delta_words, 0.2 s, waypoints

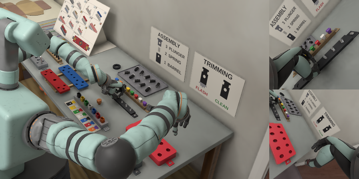R 172 741 780, 0 100 0, 56 0 83, 37, tips 13 14 105, 18 65 105, 3 64 106. L -55 916 1169, 8 100 5, -81 9 -59, 0, tips 14 -30 90, 16 -46 91, 6 -37 57. Base. Camera 934, 2 60 80, 100 -3 0

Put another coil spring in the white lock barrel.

R right 0 open 1t500500500i500500501m500500500 L left 7 up 19 near 5 tipaway 0t501497499i500503498m500500498 B500500500
